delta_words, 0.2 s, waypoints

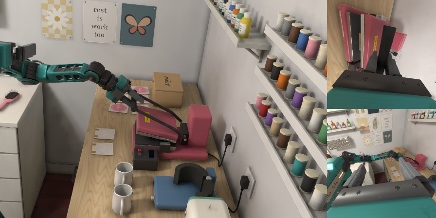R -335 339 874, 12 19 97, 99 -6 -11, 94. L -22 681 1302, 82 57 4, 57 -82 3, 26. Camera 869, 5 47 88, 99 -11 0

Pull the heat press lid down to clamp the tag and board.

R right 1 tipaway 0 L left 9 down 23 away 1 tipleft 1 close 26
